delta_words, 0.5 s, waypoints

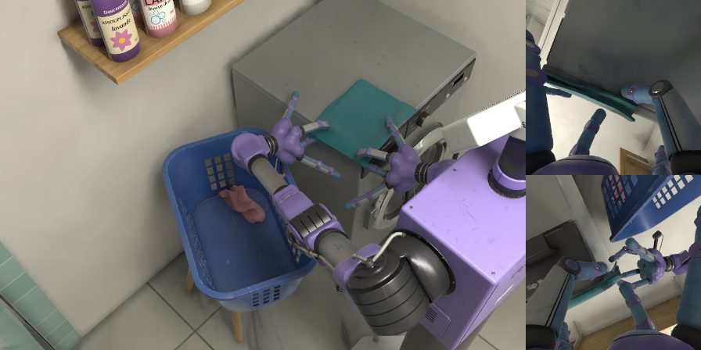R 230 1370 1021, -75 39 53, -48 -88 -3, 37, tips 0 -28 179, 146 0 158, 0 29 179, -146 0 158. L 107 1379 1139, 79 35 50, -47 88 12, 46, tips 0 32 179, 143 0 160, 0 -33 179, -143 0 160. Camera 2226, -4 81 58, 100 5 0

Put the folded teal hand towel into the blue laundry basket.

R up 1 away 1 close 17t500510500i500500500m500492500r499500500 L up 5 close 18t500490500i503500497m500509500r497500497
